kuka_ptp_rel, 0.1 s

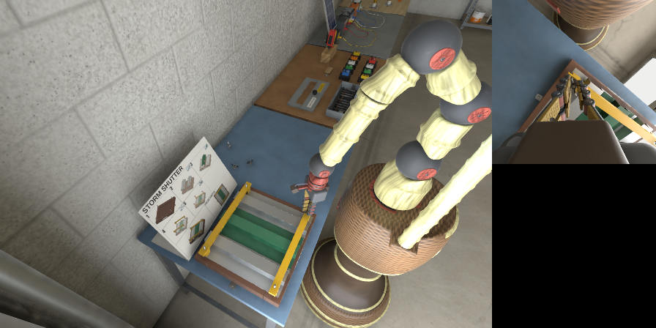R joints -31 -6 44 124 -1 18 170, 301 158 904, 0 -1 -100, -66 75 0, 13. Torso joints 259. Base. Camera 226 769 1834, 34 -57 -75, -87 -49 -3

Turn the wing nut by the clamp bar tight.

PTP_REL {A1 -0.03, A2 0.02, A3 -0.02, A4 0.00, A5 -0.15, A6 0.01, A7 -1.49}
GRIP(52.8)
